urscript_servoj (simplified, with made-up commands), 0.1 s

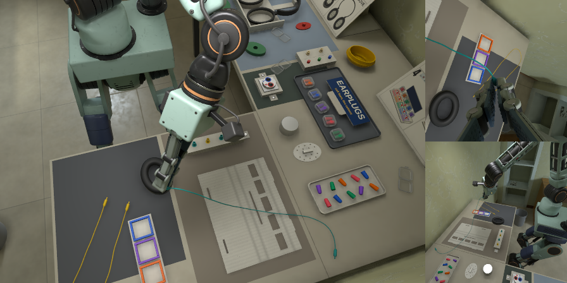R joints -29 14 3 116 -48 56 18, 488 85 1043, 38 -47 -80, 56 -57 60, 6. Torso joints 351. Base. Camera 692 111 1561, -45 14 -88, 24 97 3
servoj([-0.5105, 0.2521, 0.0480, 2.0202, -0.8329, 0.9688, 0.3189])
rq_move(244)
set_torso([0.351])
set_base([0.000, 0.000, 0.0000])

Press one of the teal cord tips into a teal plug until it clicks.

servoj([-0.5097, 0.2511, 0.0479, 2.0209, -0.8325, 0.9680, 0.3177])
rq_move(248)
set_base([-0.021, -0.031, -0.0057])
